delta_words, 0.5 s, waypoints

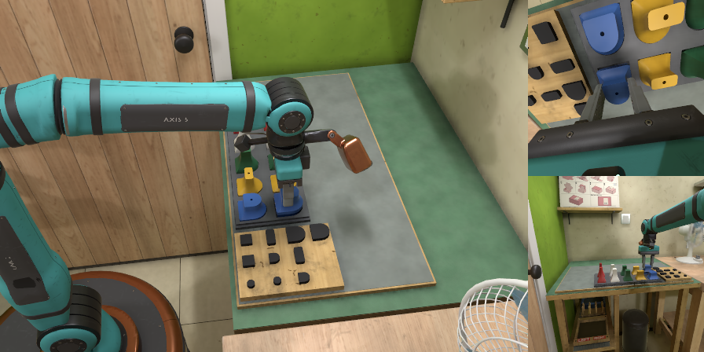R 18 753 697, 0 100 0, -11 0 99, 37. Base. Camera 823, -3 71 70, 100 4 0

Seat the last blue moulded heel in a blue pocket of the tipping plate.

R down 8 close 10 B500500500
